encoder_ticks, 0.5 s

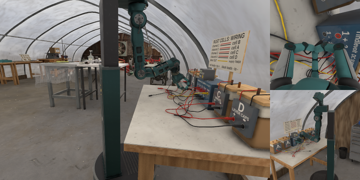R joints 11 -1 115 21 -94 61, 479 -73 71, 56 -36 -75, 7 -88 47, 1, tips 0 -9 138, 6 3 134, -9 5 138. Torso joints 710. Base. Camera -245 -926 327, 31 92 -25, 95 -32 2
2172,2033,3360,2288,982,2746,1,0,-9,138,6,3,134,-9,5,138,710,0,0,2048

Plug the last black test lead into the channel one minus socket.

2161,2051,3258,2255,1095,2785,0,0,0,131,-1,-1,129,3,-1,128,710,0,0,2048
